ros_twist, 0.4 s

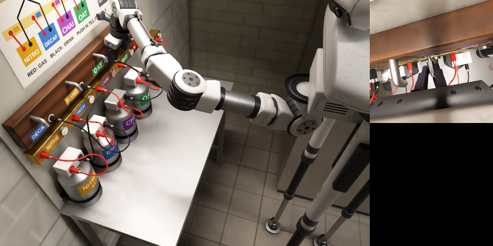R 925 -86 402, 41 1 -91, -1 -100 -2, 17. Base. Camera 357 671 987, 25 -64 -73, -95 -32 -4

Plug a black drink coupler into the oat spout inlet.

twist: {linear: {x: 0.040, y: -0.002, z: 0.000}, angular: {x: 0.00, y: 0.00, z: 0.00}}
gripper: {position: 0.000}
cmd_vel: {linear: {x: 0.000, y: 0.000}, angular: {z: 0.000}}
